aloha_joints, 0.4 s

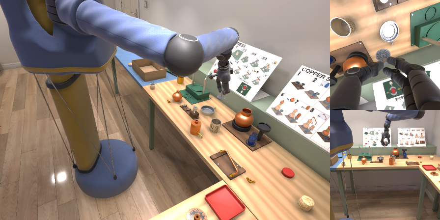R joints 82 37 -90 99 -66 -14 50, 851 -98 197, 27 23 -94, -16 97 19, 1, tips 0 -14 176, 15 14 178, -15 5 176. Torso joints 834. Base. Camera 488 -1093 765, 1 81 -59, 100 2 4
[1.423, 0.647, -1.567, 1.719, -1.158, -0.251, 0.868, 0.01, 0.000, -0.014, 0.176, 0.015, 0.014, 0.178, -0.015, 0.005, 0.176, 0.834, 0.000, 0.000, 0.000]

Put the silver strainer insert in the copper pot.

[1.449, 0.638, -1.557, 1.512, -1.168, -0.224, 0.888, 0.00, 0.000, -0.009, 0.174, 0.015, 0.007, 0.175, -0.015, 0.005, 0.175, 0.833, 0.000, 0.000, 0.000]
